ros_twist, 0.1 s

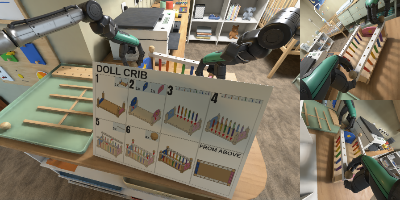R 557 -87 155, -2 -1 -100, 75 66 -2, 33, tips 15 23 124, 24 70 126, 6 71 126, -10 40 66, -21 39 59. L 645 193 159, 2 1 -100, -66 75 -1, 32, tips 15 -23 124, 24 -70 125, 6 -71 125, -10 -42 60, -22 -40 54. Base. Head 11 34. Camera 172 18 453, 68 16 -71, 19 -98 -4

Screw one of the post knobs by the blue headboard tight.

right_twist: {linear: {x: -0.004, y: -0.001, z: 0.003}, angular: {x: 0.03, y: 0.03, z: 1.45}}
right_gripper: {position: 0.032}
right_thumb: {thumb_x: 0.000, thumb_y: 0.000, thumb_z: 0.000}
right_index: {index_x: 0.000, index_y: 0.000, index_z: 0.000}
right_middle: {middle_x: 0.000, middle_y: 0.000, middle_z: 0.000}
right_ring: {ring_x: 0.000, ring_y: 0.000, ring_z: 0.000}
right_little: {little_x: 0.000, little_y: 0.000, little_z: 0.000}
left_twist: {linear: {x: -0.002, y: -0.004, z: 0.001}, angular: {x: -0.05, y: 0.01, z: 1.68}}
left_gripper: {position: 0.033}
left_thumb: {thumb_x: 0.000, thumb_y: 0.000, thumb_z: 0.000}
left_index: {index_x: 0.000, index_y: 0.000, index_z: 0.000}
left_middle: {middle_x: 0.000, middle_y: 0.000, middle_z: 0.000}
left_ring: {ring_x: 0.000, ring_y: 0.003, ring_z: 0.026}
left_little: {little_x: 0.007, little_y: 0.010, little_z: 0.023}
cmd_vel: {linear: {x: 0.000, y: 0.000}, angular: {z: 0.00}}
head: {pan: 0.00, tilt: 0.00}
